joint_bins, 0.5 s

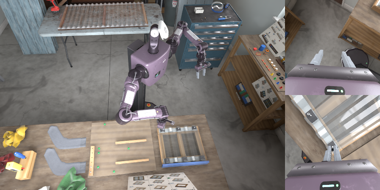R joints 79 64 -104 123 -64 -24 129, 385 -227 92, 18 3 -98, 27 -96 1, 8. L joints 89 110 -94 132 -64 -5 91, 356 387 204, 35 -12 -93, -34 -94 -1, 62. Torso joints 790. Base. Camera 621 -800 1404, -37 44 -82, 76 65 2

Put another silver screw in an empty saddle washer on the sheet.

127 124 118 121 140 124 123 0 128 128 128 128 128 128 128 144 128 128 128 128
